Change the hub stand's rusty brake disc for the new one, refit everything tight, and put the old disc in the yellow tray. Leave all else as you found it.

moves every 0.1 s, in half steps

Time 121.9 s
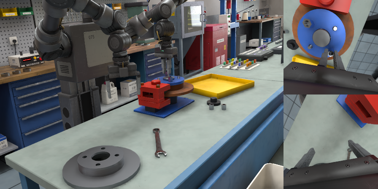C517 R477585524500600500597500523110e435480495 L527580595500600500420500560018e556482641

L498500499500390500500
L498500499500388500500e497496500
L500500497500388500500
L500500497500388500500
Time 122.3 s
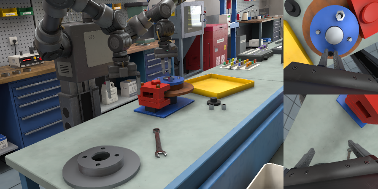C517 R477585524500600500597500523110e435480495 L527580595500600500402500482018e556481641

L500500497500388500500e497496498
L501500498500388500500
L501500498500388500500
L501500498500388500500e497496500
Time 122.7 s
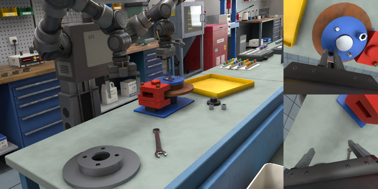C517 R477585524500600500597500523110e435480495 L527580595500600500447500415018e556481642

L501500498500388500500
L501500498500388500500
L501500498500390500500e497496500
L501500498500388500500
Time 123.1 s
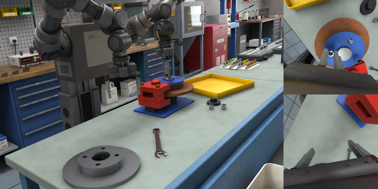C517 R477585524500600500597500523110e435480495 L527580595500600500527500404018e555480641

L500500500500388500500
L500500500500388500500e497496500
L500500500500390500500
L500500500500390500500
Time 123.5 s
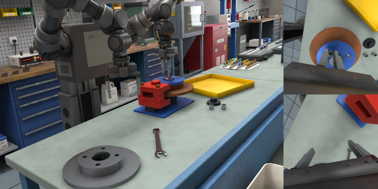C517 R477585524500600500597500523110e435480495 L527580595500600500590500456018e555479641

L500500500500406500500e497496500
L500498500500428500500
L500494500500460500500
L500490500
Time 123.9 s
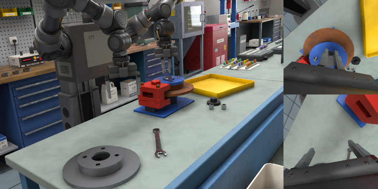C517 R477585524500600500597500523110e435480495 L527580595500600500600500508018e554479642

L500488500
L500490500
L500492500
hold
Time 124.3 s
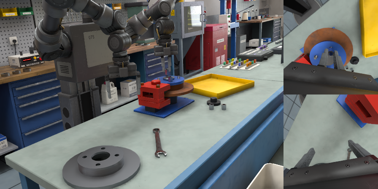C517 R477585524500600500597500523110e435480495 L527578595500600500600500509018e554477643

hold
hold
L500486500
L506472499500504500500
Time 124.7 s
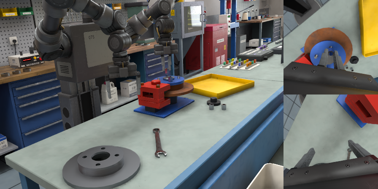C517 R477585524500600500597500523110e435480495 L527576595500600500600500508018e553477643

L518468496500514500500
L532472492500526500500
L557484486500544500500e502498514
L578494478500560500500e507506508
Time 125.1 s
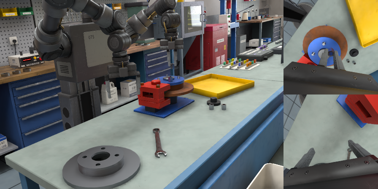C517 R477585524500600500597500523110e435480495 L536571593499600500598500482018e553475648

L591502475500570500500e510512500
L599506474500576497500e518526494
L601518475500580497500e525538487
L595532476498582499500e530552481
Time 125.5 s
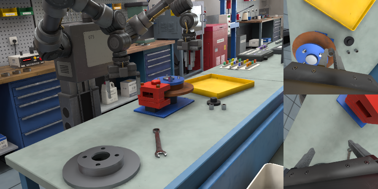C517 R477585524500600500597500523110e435480495 L557573587499600500573501432018e557481647

L591546475498582499500e527552473
L587556477500580497500e525556468
L584560477500580497500e523560464
L584562477500580497500e521564463
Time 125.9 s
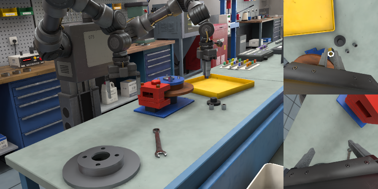C517 R477585524500600500597500523110e435480495 L576585582499600500522500402018e562493640

L583560478498578499500e517564462
L583562478498578499500e512566456
L578560478500576497500e505562451
L569558480500570497500e503564451
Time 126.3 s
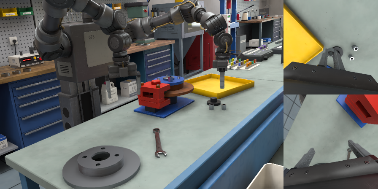C517 R477585524500600500597500523110e435480495 L594598578499600500466500406018e565506631

L548564484498560499500e502564461
L530570491498548499500e504566472
L514560495498528499500e504554482
L504544498e503540492
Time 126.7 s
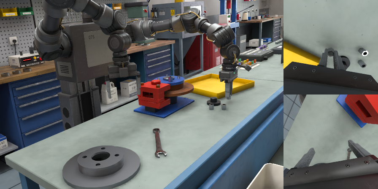C517 R477585524500600500597500523110e435480495 L599611576499600500440500420018e566519624

L500524500500502500500e502526497
L499514502e501516498
L498506499e502506501
L498504499500500500516
